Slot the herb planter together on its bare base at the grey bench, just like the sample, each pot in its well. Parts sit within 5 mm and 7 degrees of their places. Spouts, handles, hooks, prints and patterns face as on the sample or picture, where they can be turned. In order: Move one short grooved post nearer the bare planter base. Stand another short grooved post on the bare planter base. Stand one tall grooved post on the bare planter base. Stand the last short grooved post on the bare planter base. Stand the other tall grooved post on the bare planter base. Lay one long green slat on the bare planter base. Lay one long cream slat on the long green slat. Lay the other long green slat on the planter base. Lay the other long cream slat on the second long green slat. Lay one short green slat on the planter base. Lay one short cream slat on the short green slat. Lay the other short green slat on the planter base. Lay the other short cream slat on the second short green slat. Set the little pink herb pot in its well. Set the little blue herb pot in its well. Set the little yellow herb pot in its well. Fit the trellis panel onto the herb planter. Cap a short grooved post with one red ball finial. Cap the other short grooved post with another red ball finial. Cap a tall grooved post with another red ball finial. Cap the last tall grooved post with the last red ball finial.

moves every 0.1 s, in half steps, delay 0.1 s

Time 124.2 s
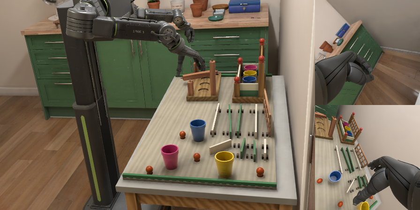C524 R519626611500600500590500543080t513490603i518589604m503590605r489590602l476588586e431563577 L534669856500600500437500423006t512470605i520452605m505452605r492466556l482467550e447608821

hold
hold
hold
hold
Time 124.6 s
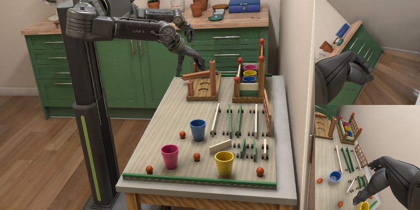C524 R519626611500600500590500543080t513490603i518589604m503590605r489590602l476588586e431563577 L534669856500600500437500423006t512470605i520452605m505452605r492466556l482467550e447608821

R498500501 L498500501
R497510499e500510500 L497510499e500510500
R497524499e500526500 L497524499e500526500
R497542499e500542500 L497540499e500542500
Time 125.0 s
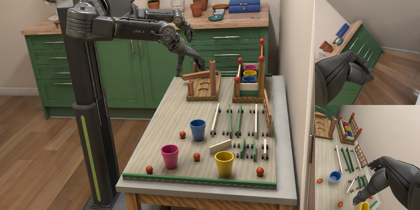C524 R519627611500600500590500543080t513490603i518589604m503590605r489590602l476588586e431564577 L534670856500600500437500423006t512470605i520452605m505452605r492466556l482467550e447610821

R497554499e502550499 L497554499e502552499
R497560499e503554501 L498560501e504556498
R498558501e503554501 L498558501e504556498
R498556501e502554499 L498554501e502554499
